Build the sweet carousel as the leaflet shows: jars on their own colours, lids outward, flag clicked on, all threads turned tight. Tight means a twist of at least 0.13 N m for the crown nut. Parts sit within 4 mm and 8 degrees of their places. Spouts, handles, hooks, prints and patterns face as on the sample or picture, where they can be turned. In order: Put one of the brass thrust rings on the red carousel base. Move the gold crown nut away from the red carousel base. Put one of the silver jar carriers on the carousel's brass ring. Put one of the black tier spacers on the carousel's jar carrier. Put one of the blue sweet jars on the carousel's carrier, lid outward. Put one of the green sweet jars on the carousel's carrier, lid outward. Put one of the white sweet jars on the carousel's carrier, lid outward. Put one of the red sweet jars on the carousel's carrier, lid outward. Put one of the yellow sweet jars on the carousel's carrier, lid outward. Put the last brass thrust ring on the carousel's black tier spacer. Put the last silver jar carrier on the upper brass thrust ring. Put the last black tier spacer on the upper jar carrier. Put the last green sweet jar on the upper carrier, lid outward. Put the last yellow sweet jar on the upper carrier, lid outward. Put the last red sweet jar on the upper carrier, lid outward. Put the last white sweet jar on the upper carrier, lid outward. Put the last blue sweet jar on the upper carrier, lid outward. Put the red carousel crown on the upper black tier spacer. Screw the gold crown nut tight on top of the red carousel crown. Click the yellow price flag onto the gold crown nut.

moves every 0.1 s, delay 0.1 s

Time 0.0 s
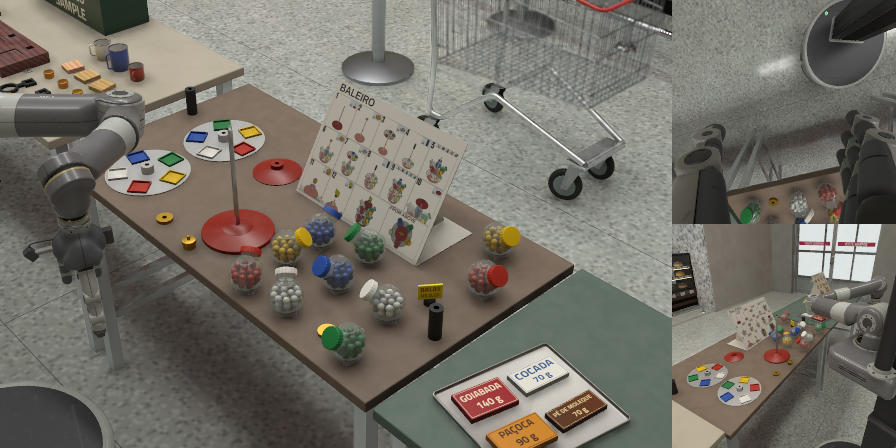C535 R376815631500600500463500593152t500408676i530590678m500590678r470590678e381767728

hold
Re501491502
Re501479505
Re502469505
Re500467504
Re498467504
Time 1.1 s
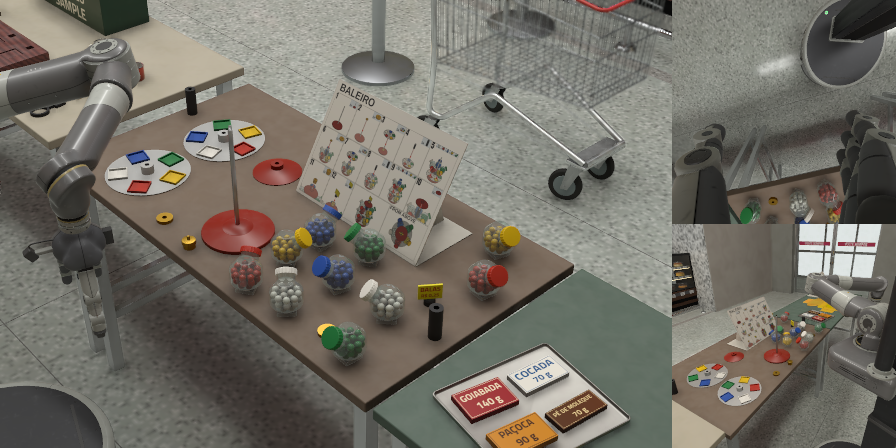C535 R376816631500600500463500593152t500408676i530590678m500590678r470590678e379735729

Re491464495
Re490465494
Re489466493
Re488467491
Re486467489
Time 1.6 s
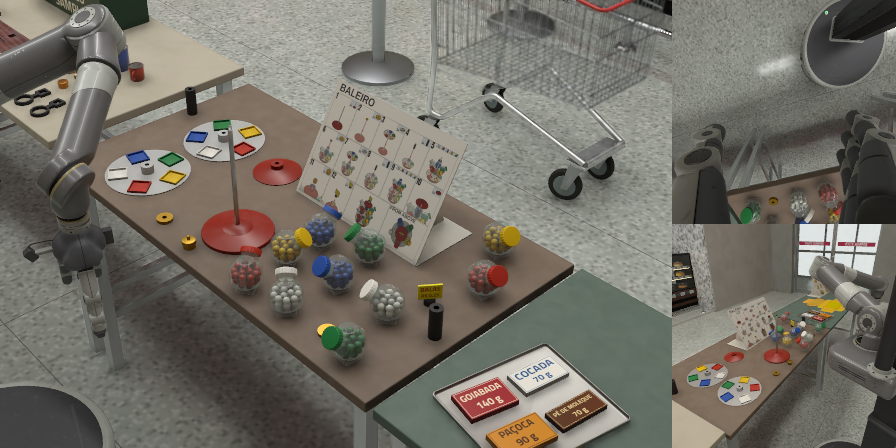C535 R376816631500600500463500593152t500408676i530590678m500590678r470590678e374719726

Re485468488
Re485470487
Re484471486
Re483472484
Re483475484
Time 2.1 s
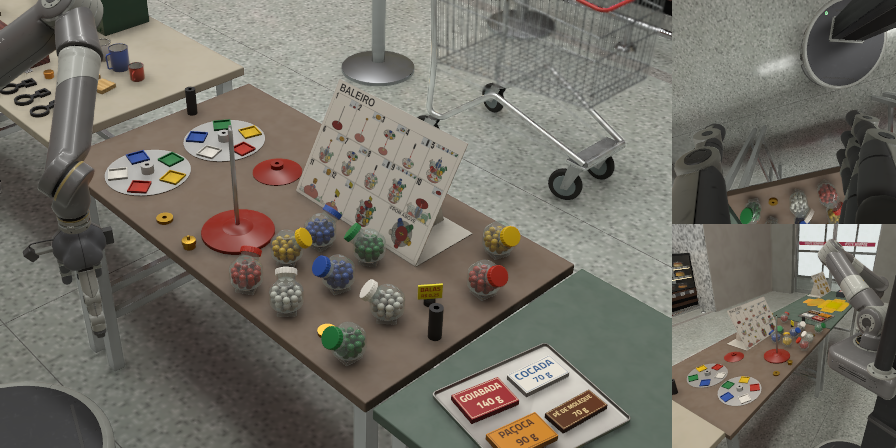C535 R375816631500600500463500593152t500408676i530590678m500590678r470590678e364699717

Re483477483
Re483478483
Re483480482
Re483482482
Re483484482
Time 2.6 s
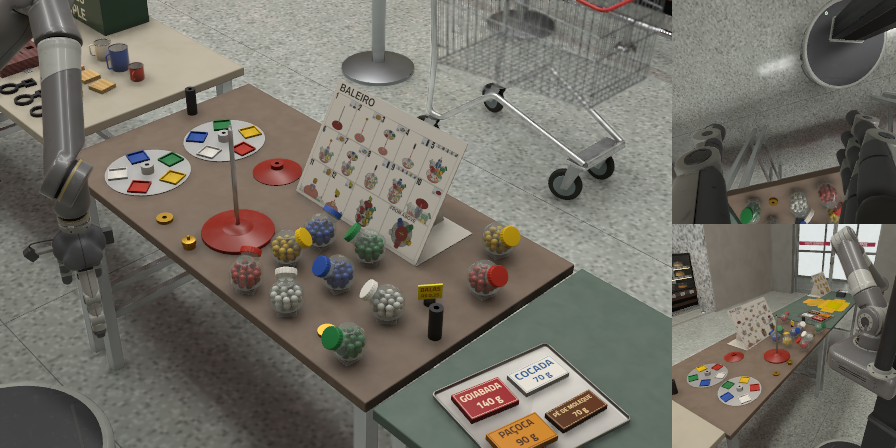C535 R375816631500600500463500593152t500408676i530590678m500590678r470590678e356689709

Re483485483
Re483487483
Re484488483
Re485489483
Re485491484
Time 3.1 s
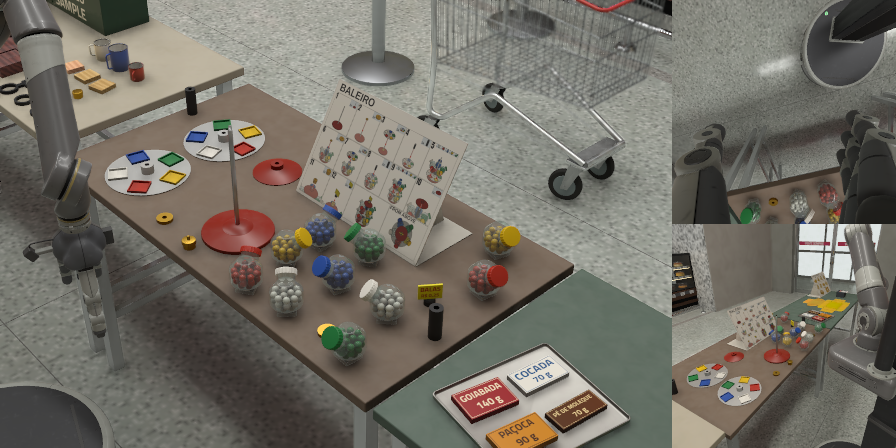C535 R375815631500600500463500593152t500408676i530590678m500590678r470590678e347681700

Re486492484
Re487493486
hold
R500500500
hold
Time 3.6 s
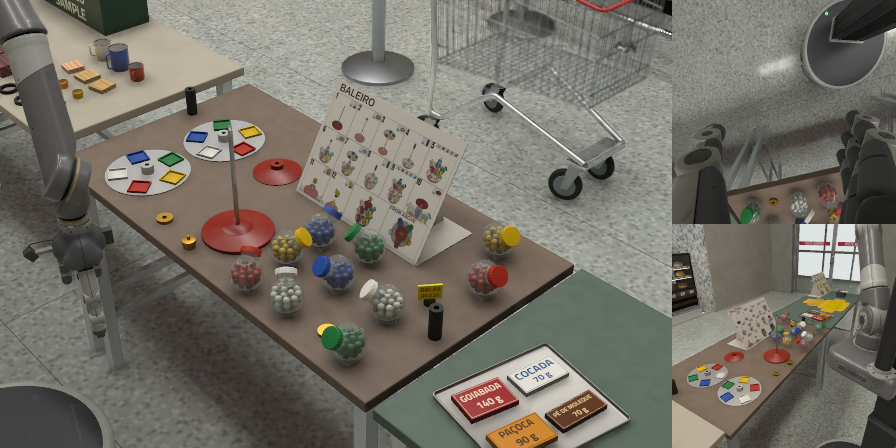C535 R375815631500600500463500593152t500408676i530590678m500590678r470590678e340677693

hold
hold
Ri500501499r500501499
Ri500509496r500509496
Ri500517491r500517491
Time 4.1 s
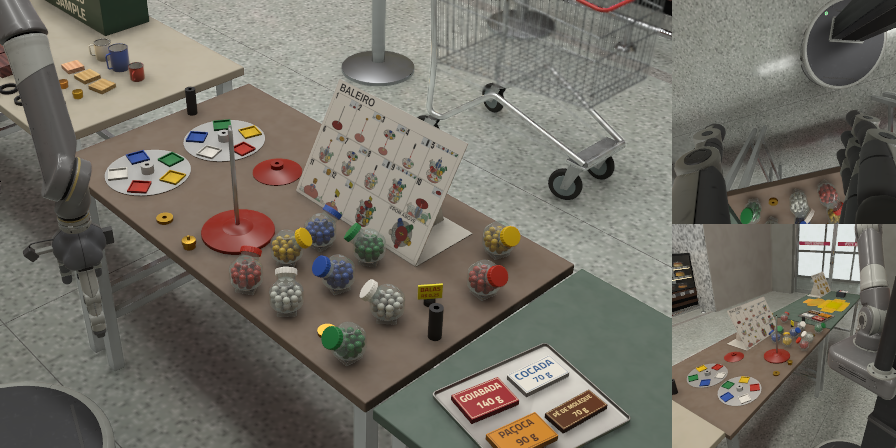C535 R375815631500600500463500593152t500408676i530591678m500590678r470591678e341677693

Ri500526485r500526485
Ri500521487r500521487
Ri500515490r500515490
Ri500509492r500509492
hold
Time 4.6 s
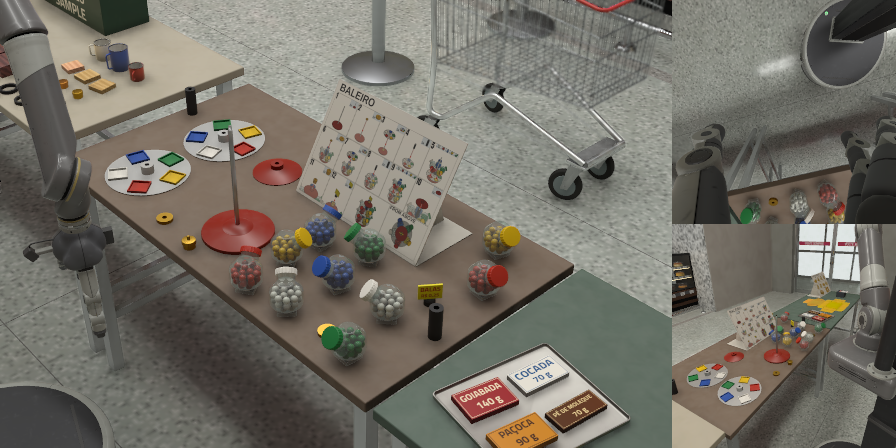C535 R375815631500600500463500593152t500407676i530621660m500590678r470621660e341677693

Ri500503497r500503497
R500500502500499500500t500507500m500494500
R500502506500497500500t500512500m500488500
R501504514500493500500t500511500m500489500e501499508
R502507524500488500500t500509499m500490499e504500516
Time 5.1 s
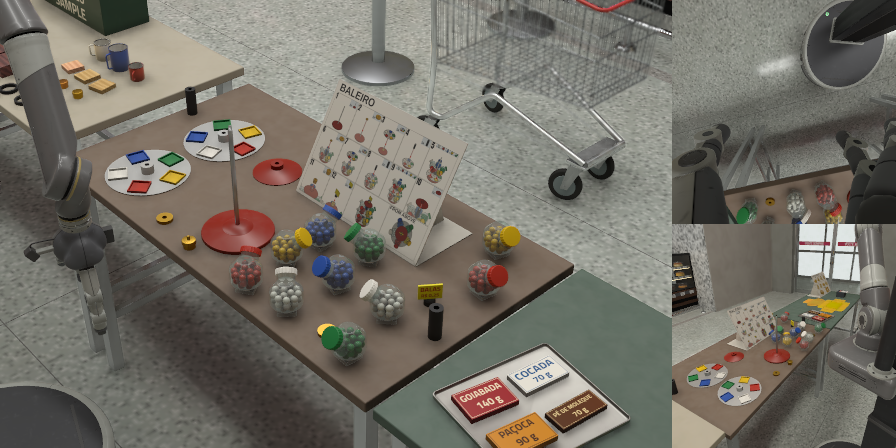C535 R375816633500600500460500592141t500416677i530625657m500581679r470625657e340677693

R503510535500483500500t500507499m500490499e505500523
R503513545500479500500t500507500m500489500e504500526
R503515550500476500500t500507500m500488500
R503516553501474501500t500507500m500488500
R504516553501473501500t500508500m500488500
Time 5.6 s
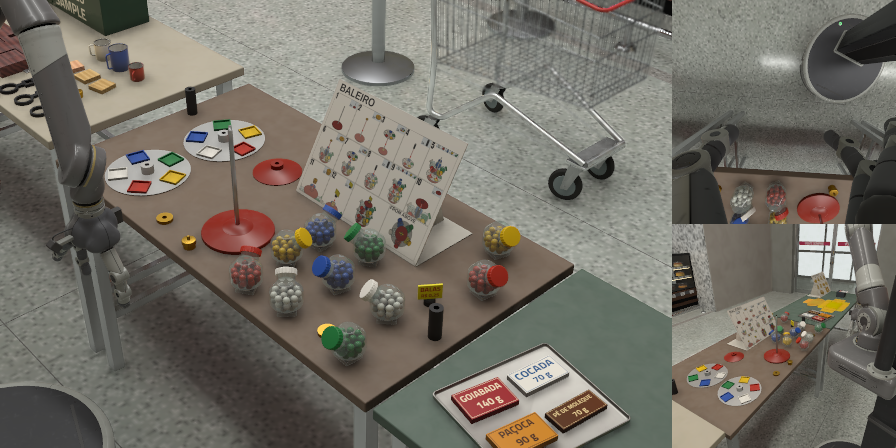C535 R377823656500600500428500570113t500427676i530625657m500564678r470625657e342676704

R504517554501473500500t500508499m500488500
R503517554501474500500t500508500m500488499
R503516554500474501500t500509500m500488494
R504516553500474501500t500509500m500488488
R504516554501473501500t500510500m500493491e505505514
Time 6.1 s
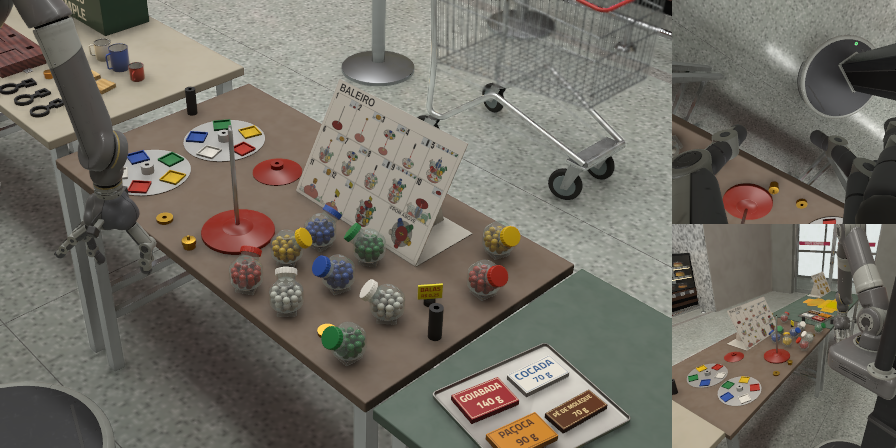C535 R379833689498600500402498519078t500440676i530625657m500541672r470625657e343677716

R504516554501474500500t500510500m500496493e505506514
R504516554501474500500t500510499m500497494e506508519
R503516554501474501500t500511492e507510522
R504516554500474500500t500512486e507511524
R503516554500473500500t500511488m500499499
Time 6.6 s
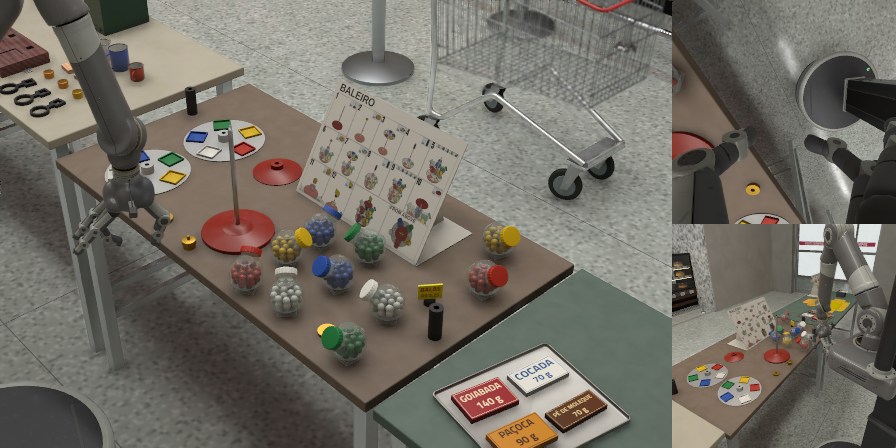C535 R382843719497600498405497468055t500457670i530625657m500536662r470625657e346682728

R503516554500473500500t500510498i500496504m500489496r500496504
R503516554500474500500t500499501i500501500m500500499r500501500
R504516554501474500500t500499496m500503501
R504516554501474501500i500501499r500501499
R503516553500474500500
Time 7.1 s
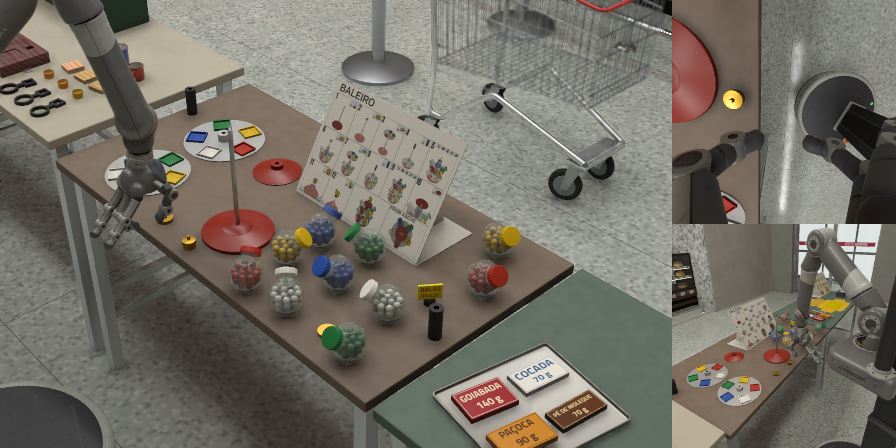C535 R383851746497600497430496429048t500463662i530624658m500534661r470624658e348689742

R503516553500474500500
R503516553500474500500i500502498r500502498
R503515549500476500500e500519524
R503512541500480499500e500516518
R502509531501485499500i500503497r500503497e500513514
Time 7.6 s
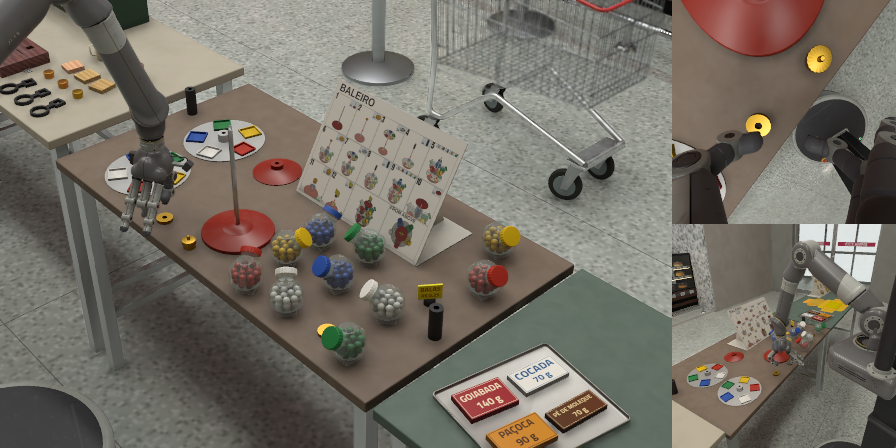C535 R385860777499600494475494403050t500462660i530622659m500535662r470622659e348702761

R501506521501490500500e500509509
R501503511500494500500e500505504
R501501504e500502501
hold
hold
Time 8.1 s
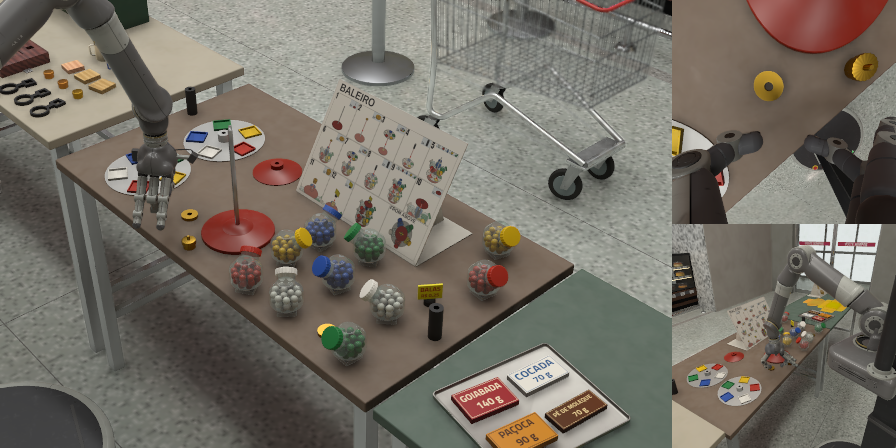C535 R386862783499600494486494401050t500462660i530622659m500535662r470622659e348705764

hold
hold
R504500501500504500500
R509500502500509500500
R518500503500515500500
R525500505500522500500
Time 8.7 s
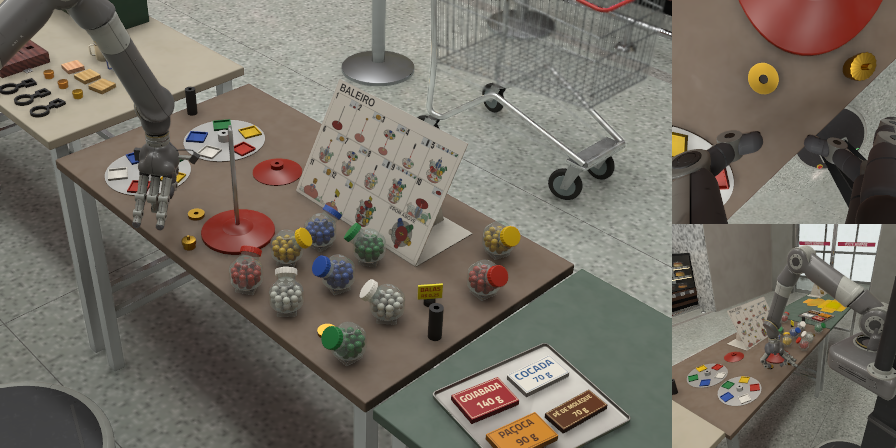C535 R389862784499600495476494403050t500462660i530622659m500535662r470622659e349707764

R528500506500525500500
R526499506501524500500
R519499504501517499500
R512500502500510499500
R505500501500505500500
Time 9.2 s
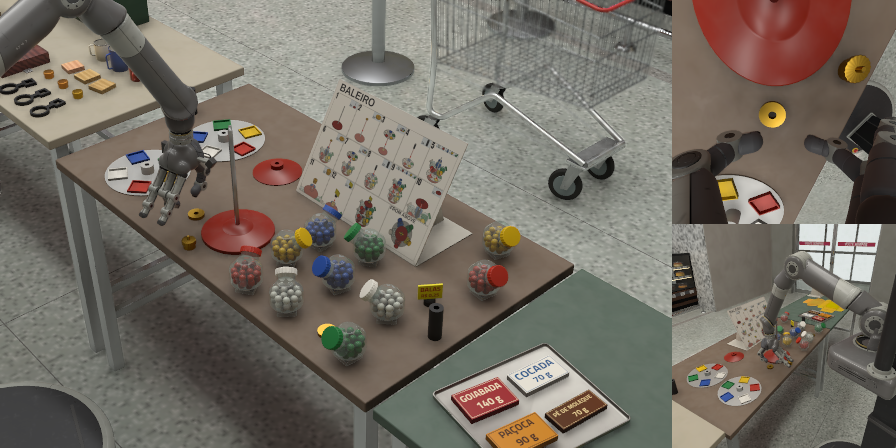C535 R401862786497600496442495419050t500462660i530622659m500535662r470622659e351712766

hold
hold
hold
R500500500
hold
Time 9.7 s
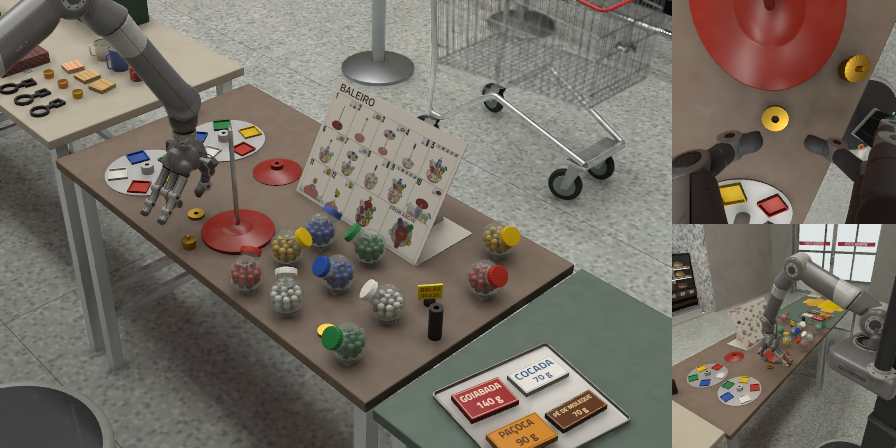C535 R402862786497600496438495422050t500462660i530622659m500535662r470622659e351713767

hold
R503503500
R506507501
R508513502
R508516502
R505514501
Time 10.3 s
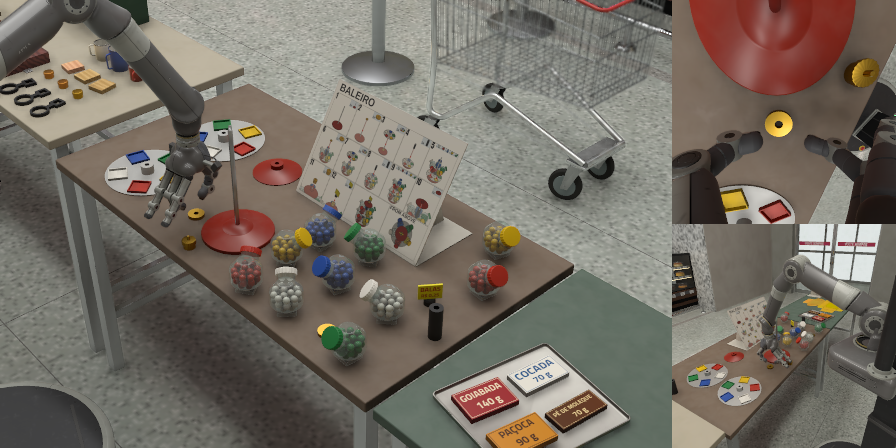C535 R405866787497600496438495422050t500462660i530622659m500535662r470622659e354718767

R502511500
R500511500
R500513500
R500511499
R500508499
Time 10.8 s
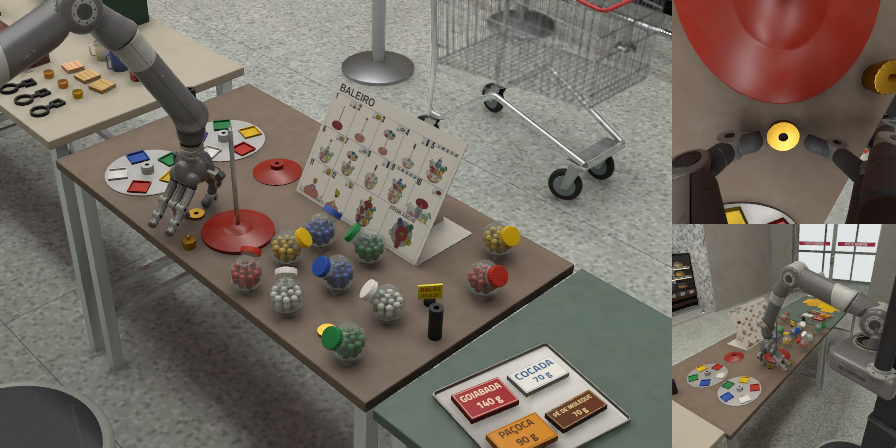C535 R406873787496600496438495422050t500462660i530622659m500535662r470622659e356724768

hold
hold
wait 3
R500503499
R500504499
hold
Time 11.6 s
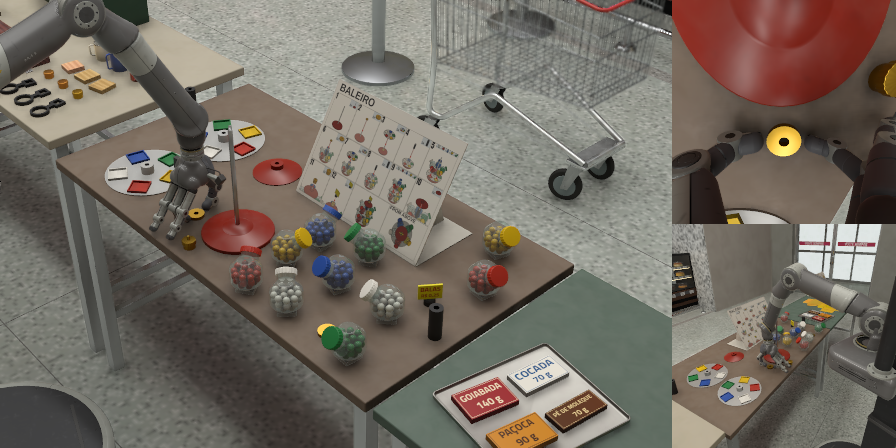C535 R406874787497600497438496422049t500463658i530622659m500535662r470622659e356724768

hold
Rt500503500i500502498m500496498r500502498
Rt500504499m500495498
Rt500504500
R499503499i500503497m500495500r500503497
Rt500507501m500501500
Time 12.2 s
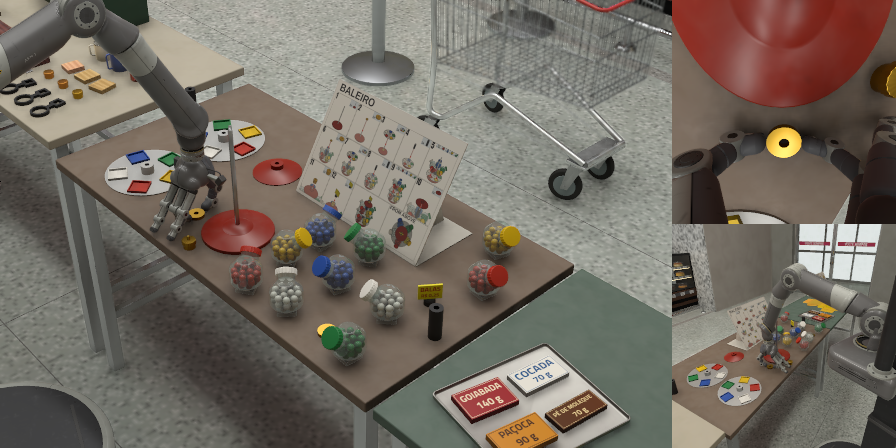C535 R406875787497600497438496422042t500466657i530621660m500531660r470621660e356724768

Rt500501501m500499500
Rt500503499i500503497m500495498r500503497
Rt500504498i500499501m500489496r500499501
R499502498t500507498i500495504m500487495r500495504
R499498499i500493505r500493505
R499493499i500492506r500492506
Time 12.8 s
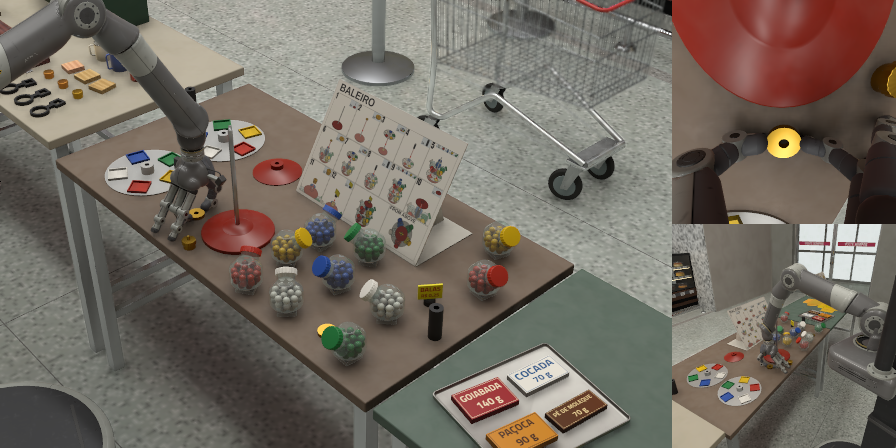C535 R406875787497600496438495422037t500469657i530615665m500529659r470615665e356724768

R500488500i500492505m500491497r500492505
R500485500t500504499i500492505m500495499r500492505
R500483500i500493504r500493504e497487496
R500481500i500493504r500493504e497486495
R500473499i500493503m500493497r500493504e493480495
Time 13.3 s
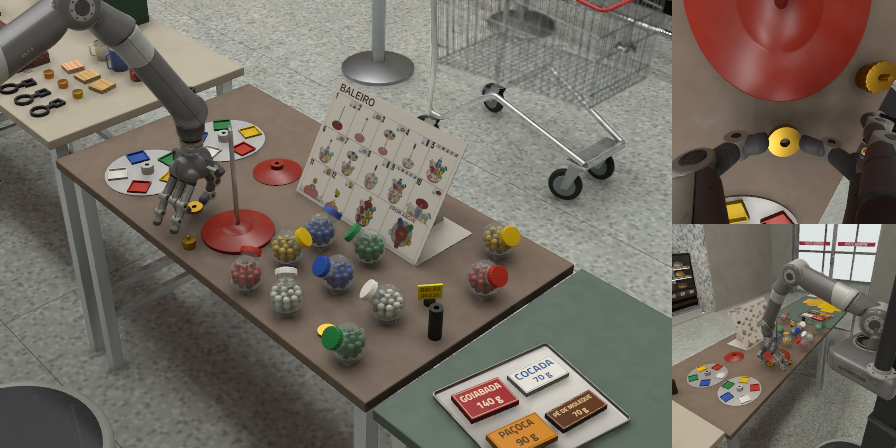C535 R406866787497600496438495422036t500470658i530604672m500529660r470604672e354718767

R500463499t500504498i500494503m500492496e488474495
R500453500t500505498i500495502m500491496r500496502e485469493
R500446500t500506497i500495502m500490495e482466490
R500443500m500489495e481466489
R501442499t500508497m500487495r500498500e481468488
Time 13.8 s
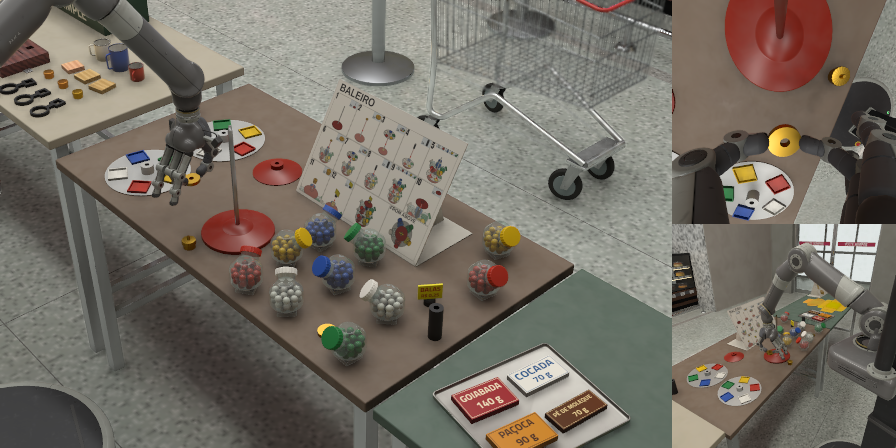C535 R406840787497600497438496422035t500470658i530595676m500529660r470598675e345700762

R505443497499501500500e483472486
R509444494499503500500r500497501
R515445490500504501500
R520448487500505501500
R526452483500507500500
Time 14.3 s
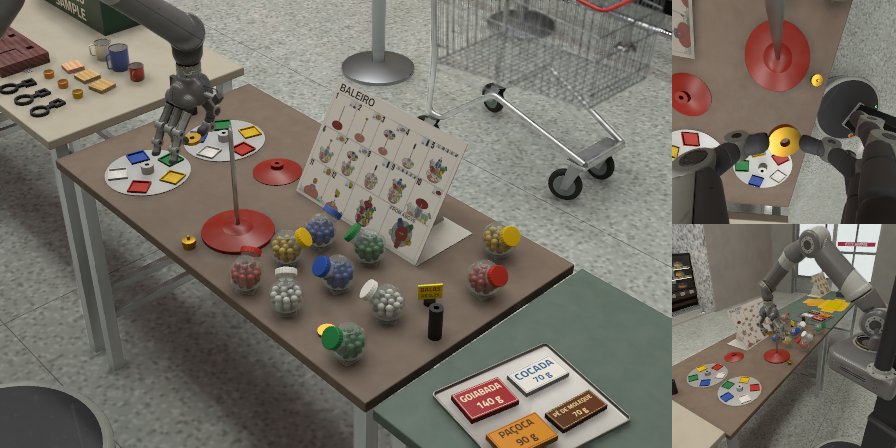C535 R411812784497600496434495425035t500470658i530595676m500529661r470595676e338689755

R529455481500508500500
R531457479500508500500
R532459479500508500500
R529465481500507500500
R524472484500506500500
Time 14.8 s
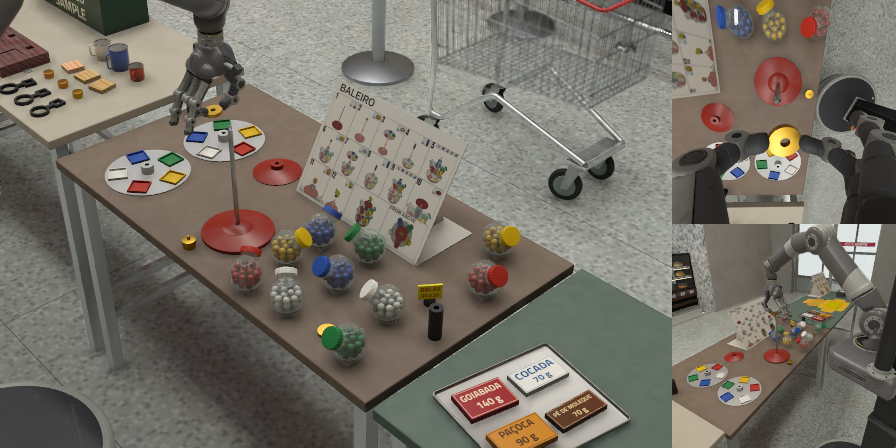C535 R427788773497600497424496435035t500470658i530595676m500529661r470594676e340686748

R517483489500505500500
R512493492500503500500
R507502496
R503507498
R500506500
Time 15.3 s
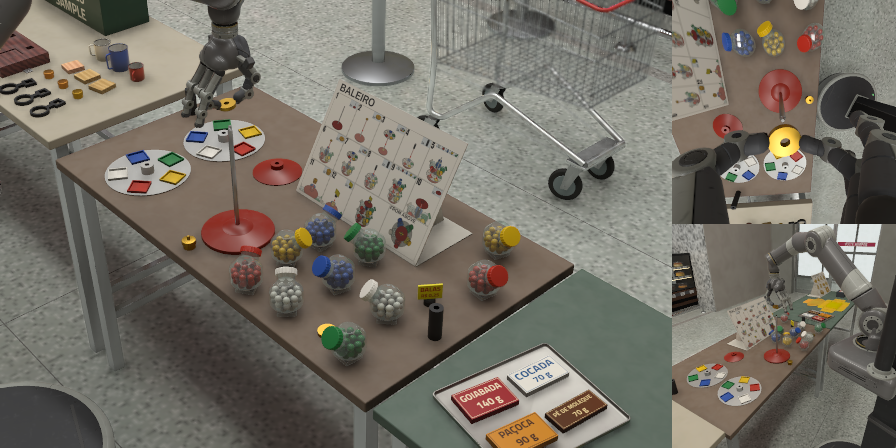C535 R435783768496600498420496440035t500470658i530595676m500529661r470594676e344688746

hold
hold
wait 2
Ri500508496r500508496
hold
Ri500508496r500508496
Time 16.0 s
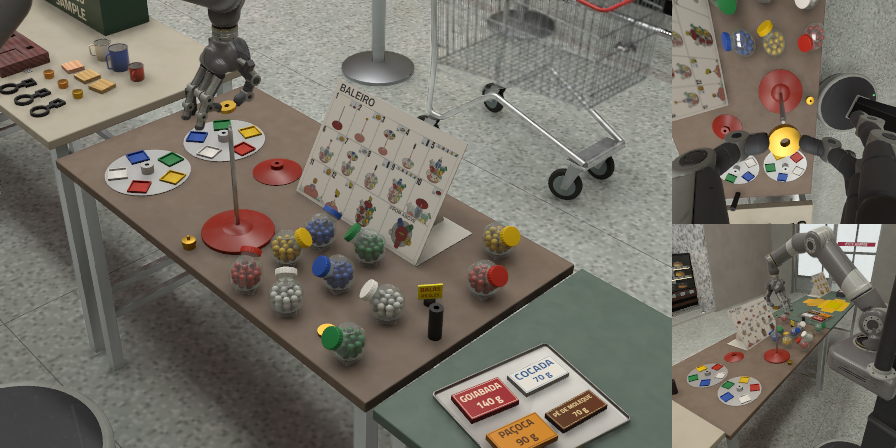C535 R435784768497600498420496440035t500470658i530598674m500529661r470598675e345689747

Ri500507496r500508496
Ri500507496r500507496
Ri500507496r500507495
Ri500507495r500507495
Ri500507495r500507495
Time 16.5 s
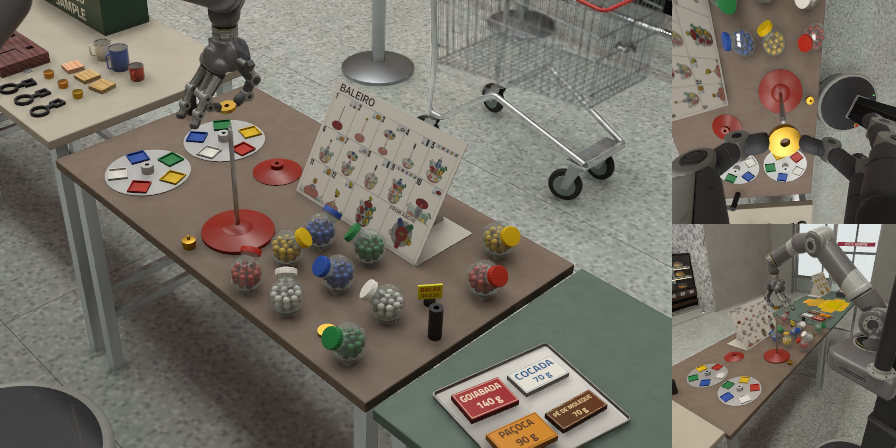C535 R435784768497600498420496440035t500470658i530609668m500529661r470609668e345689747

hold
hold
R501505499498501502500
R501511499497501504500
R503517500495500505500
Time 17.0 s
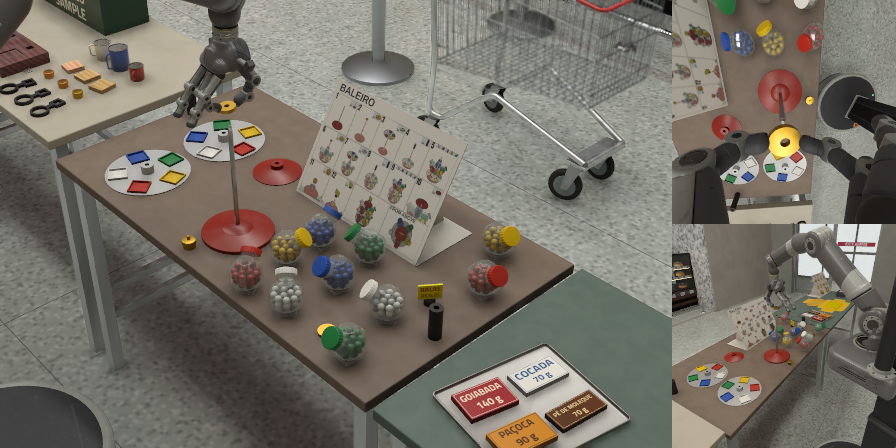C535 R435786768495600496420493441035t500470658i530615664m500529661r470615664e347691748

R503520500494500506500
R501518500496500504500
R500513499
R499509499
R500509500500500500500
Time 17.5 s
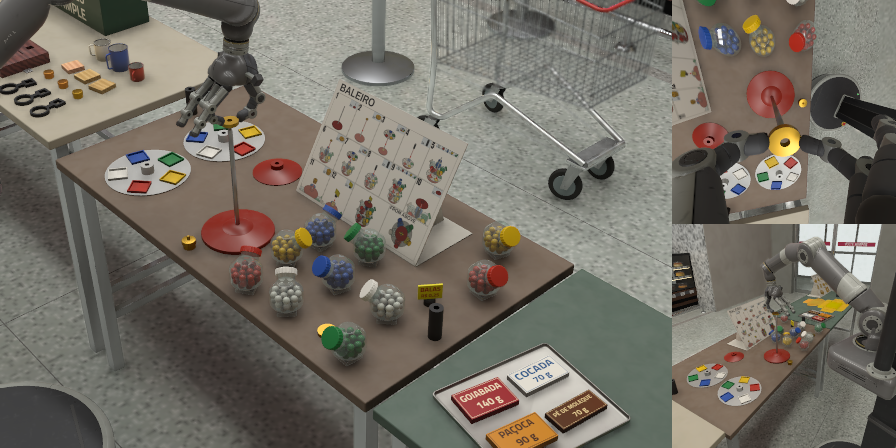C535 R435795767488599489421484442035t500470658i530615664m500529661r470615664e352699751

R501511501
R500511500
R499512499
R500513500
R501512500502500501500
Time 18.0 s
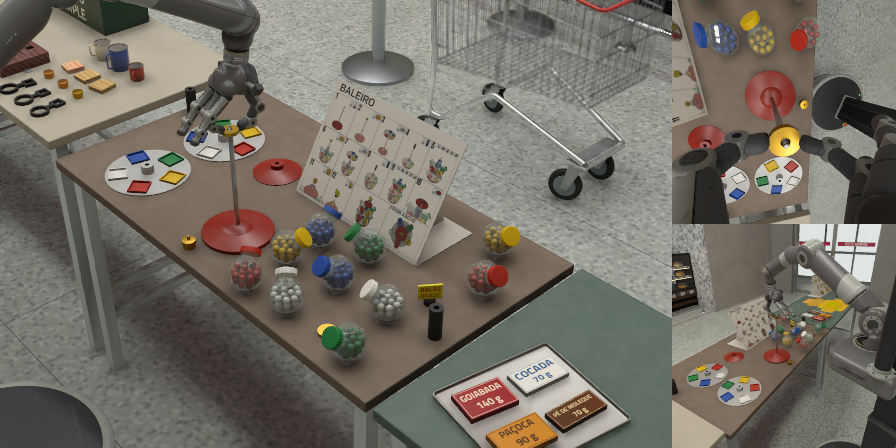C535 R435801767487599489421484442035t500470658i530615664m500529661r470615664e353701752

R500509500504500503500
R500506499507501506500
R501504499510501508500
R501504499512501509500
R500503498513501509500
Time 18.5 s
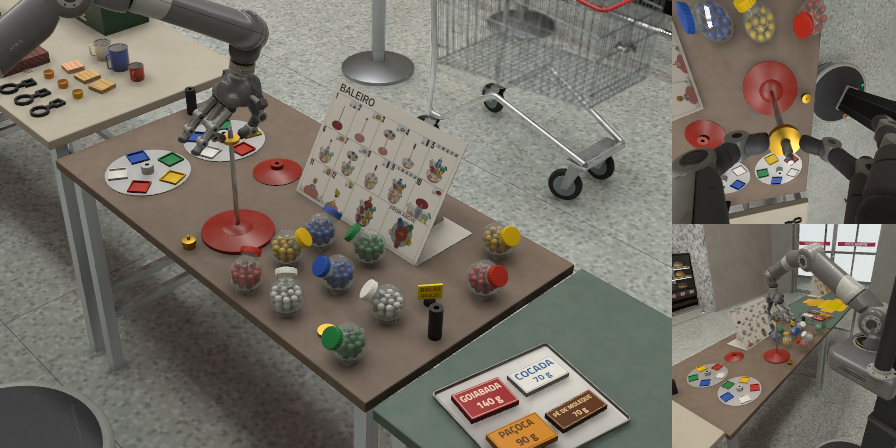C535 R436806767478597501422483440035t500470658i530615664m500529661r470615664e361706746

R500503499513502509500
R501503499513502509500
R501504499513501510500
R501503499512501509500
R501504499511501508500
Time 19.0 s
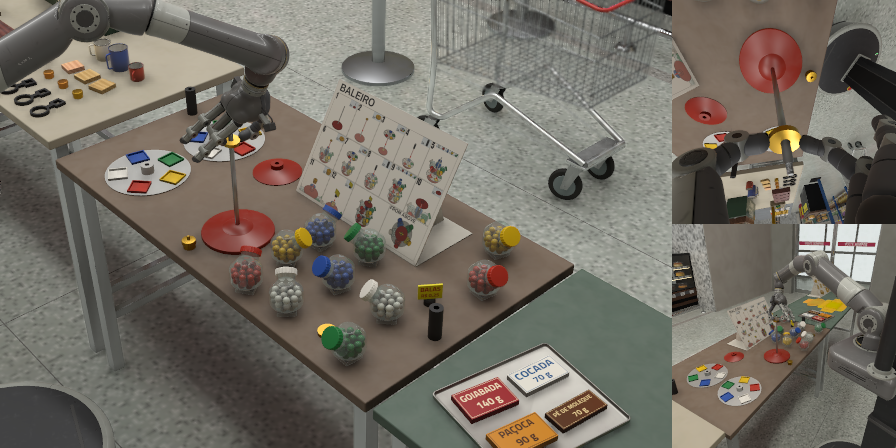C535 R436807767463590523423484438035t500470658i530615664m500529661r470615664e369714736

R500505499509501506500
R500510500502501501500
R499517501495500497500
R499525501494499496500e499502508
R500532500495500496500e502506506
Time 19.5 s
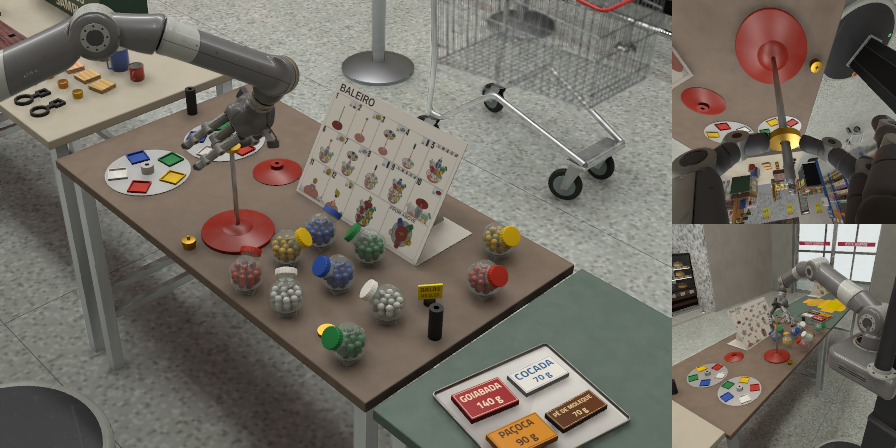C535 R436812767457585531423484438035t500470658i530615664m500529661r470615664e373720733

R500537500
R500538501
R500538500
R500538500
R500538500
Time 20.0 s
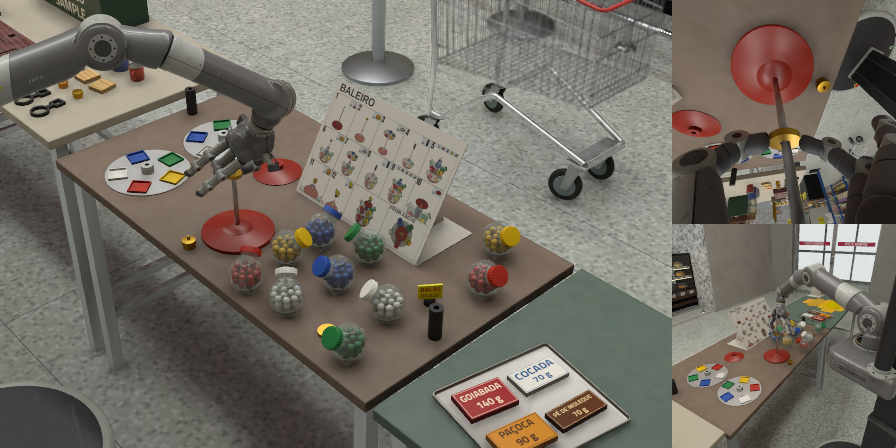C535 R436832767460587527423484438035t500470658i530615664m500529661r470615664e376729735

R500538500
R500538500
R500537500
R500534500
R500529500
